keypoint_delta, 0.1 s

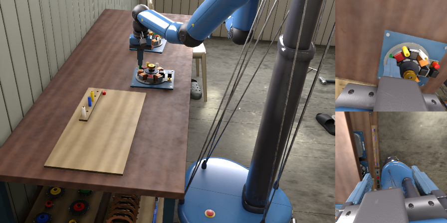R 304 676 1756, 0 100 0, 99 0 12, 94. L -86 711 1471, -1 100 0, 100 1 -2, 0. Base. Camera 783, 3 55 83, 100 -5 0

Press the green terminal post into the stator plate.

R500500500 L500492499501501500501501500 B500500500
